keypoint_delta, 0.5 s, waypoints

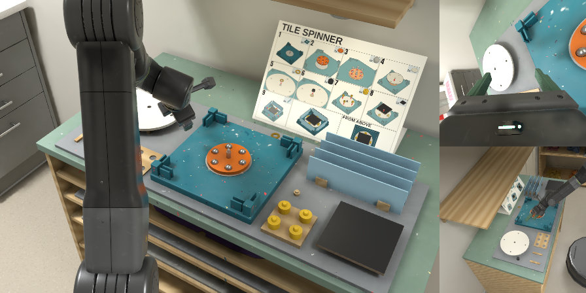R -122 750 1032, -7 75 66, 49 60 -63, 96. Base. Camera 888, -1 65 76, 100 1 0

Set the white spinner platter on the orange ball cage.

R375524548580391534496458579 B500500500
